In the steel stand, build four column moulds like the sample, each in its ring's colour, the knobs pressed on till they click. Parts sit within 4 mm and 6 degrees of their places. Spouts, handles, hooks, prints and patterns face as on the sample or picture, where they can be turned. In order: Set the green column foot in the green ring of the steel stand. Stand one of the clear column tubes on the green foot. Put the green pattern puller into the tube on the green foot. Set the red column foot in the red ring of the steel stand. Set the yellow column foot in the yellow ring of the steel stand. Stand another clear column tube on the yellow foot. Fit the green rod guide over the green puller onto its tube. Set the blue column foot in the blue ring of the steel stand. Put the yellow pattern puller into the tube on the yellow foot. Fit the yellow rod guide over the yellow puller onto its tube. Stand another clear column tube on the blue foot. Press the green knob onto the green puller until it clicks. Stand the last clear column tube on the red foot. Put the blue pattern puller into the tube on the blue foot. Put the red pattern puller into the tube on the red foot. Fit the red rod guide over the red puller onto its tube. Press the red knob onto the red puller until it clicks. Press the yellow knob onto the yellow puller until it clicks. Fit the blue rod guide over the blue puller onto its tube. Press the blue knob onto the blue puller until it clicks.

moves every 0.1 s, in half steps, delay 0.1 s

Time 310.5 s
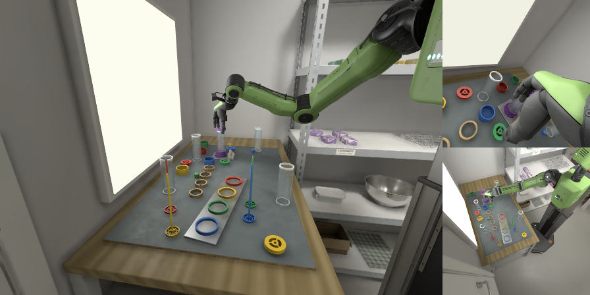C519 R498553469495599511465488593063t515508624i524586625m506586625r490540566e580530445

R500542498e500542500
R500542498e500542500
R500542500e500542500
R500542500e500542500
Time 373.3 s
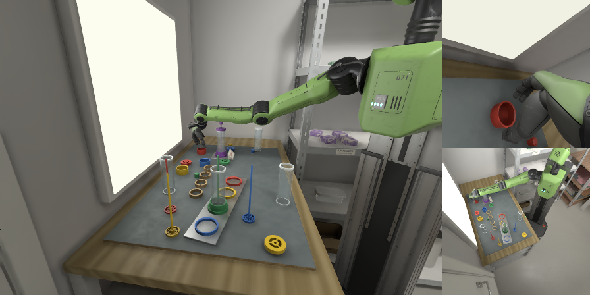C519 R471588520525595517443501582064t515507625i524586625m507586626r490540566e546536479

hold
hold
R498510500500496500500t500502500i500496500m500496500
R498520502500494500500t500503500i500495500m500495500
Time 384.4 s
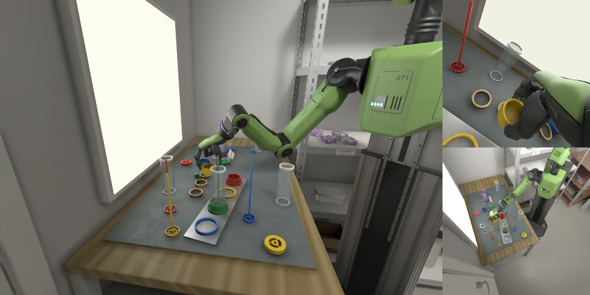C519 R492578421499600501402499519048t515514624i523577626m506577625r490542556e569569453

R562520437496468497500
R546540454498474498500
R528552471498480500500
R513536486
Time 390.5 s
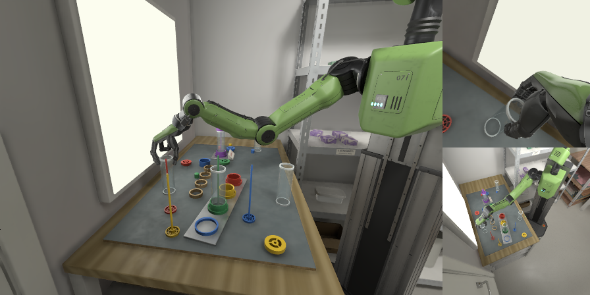C519 R451568415500600500401500512042t515515625i524572626m506572626r490540566e541545436

Rt502530493i499489497m499487495r500500497
Rt502525495i499490498m499489497
Ri499489498r500500497
Rr500500497
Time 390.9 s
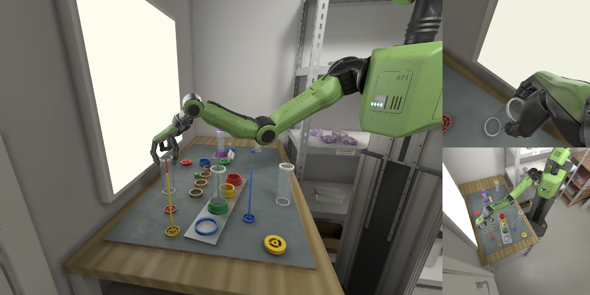C519 R451568415500600500401500512039t516518624i524572625m506572625r490540563e541545436

Rm500488496
Rr500500497
R503496496
R511474486500496500500
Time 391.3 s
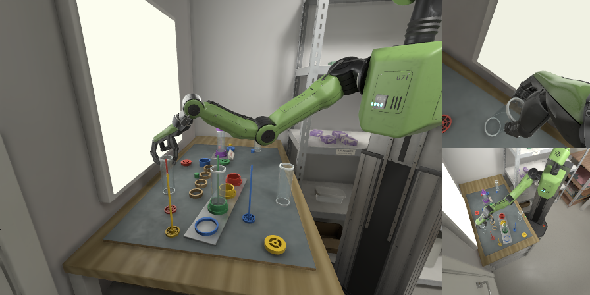C519 R451568415500600500401500512039t516518624i524572625m506572625r490540559e541545436

R520452471500492500500r500501498
R537446450500486500500t501525494i498488497
R548454436500480500500t501528493i498487497m500486496
R534474456500486500500t502531491i498485496m500485495r500501499
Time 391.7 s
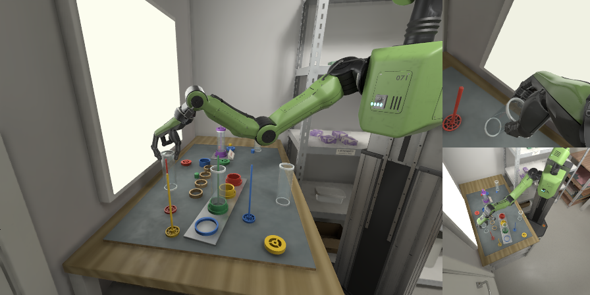C519 R457559407500600500400500504038t516518624i524572625m506572625r490541557e541546431

R511492484
Rr500501499
Rr500501499
hold
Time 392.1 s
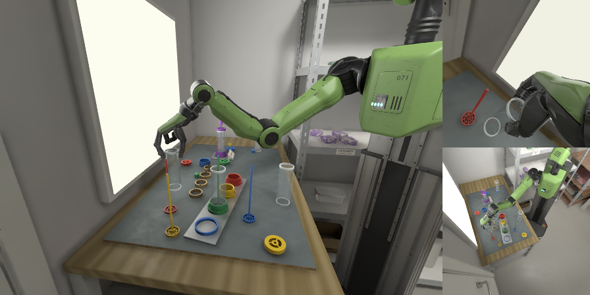C519 R459558404500600500400500500038t515519624i524572625m506572625r490542556e542546430

hold
R500498498
R500498498
hold
hold
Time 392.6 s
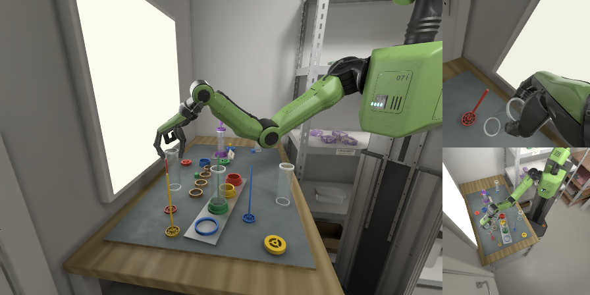C519 R459557404500600500400500500038t515519624i524572625m506572625r490543555e542546430

B496500495
B484500482
R504496503 B468501464
R509492508 B456502451
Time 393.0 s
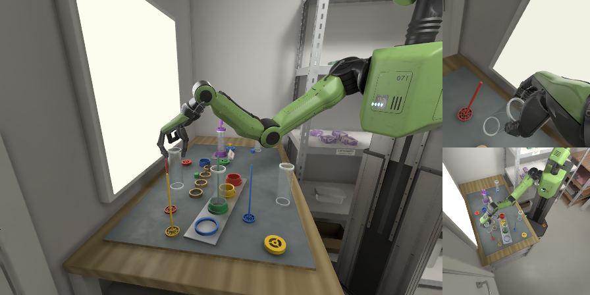C519 R464558416501600501400501505038t515519624i524572625m506572625r490543555e549546438

B453502448
R506494501 B459502456
B471501469
R491506492
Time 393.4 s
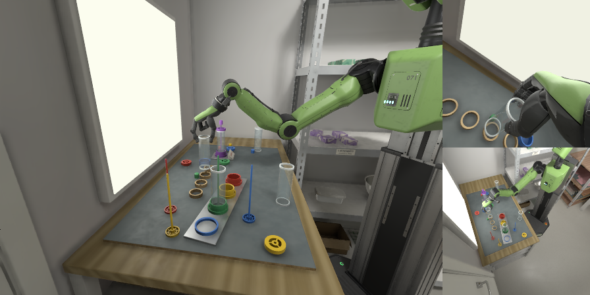C519 R486556449500600500402500519038t515519624i524572625m506572625r490543555e570546459

R493504494
R493504496
hold
hold
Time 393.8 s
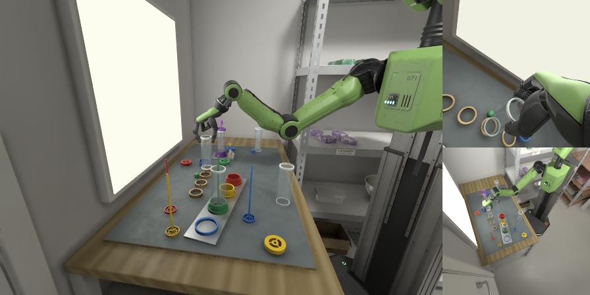C519 R484558447500600500402500519038t515519624i524572625m506572625r490543555e570546458

hold
hold
hold
hold
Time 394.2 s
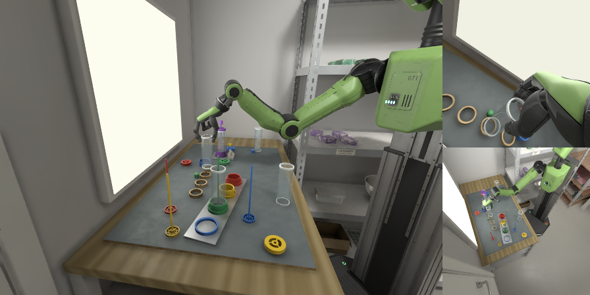C519 R484557448500600500402500519038t515519624i524572625m506572625r490543555e570546458

hold
R519488465500490500500
R535480430500478500500
R542476415500472500500
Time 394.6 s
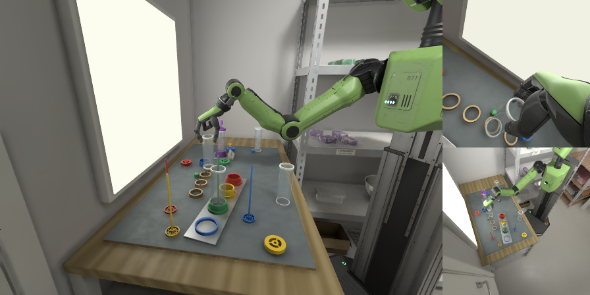C519 R488555441500600500401500511038t515519624i524572625m506572625r490543555e571548455

R544476417500472500500
R544478417500472500500
R542482417498470500500
R542492415498470498500
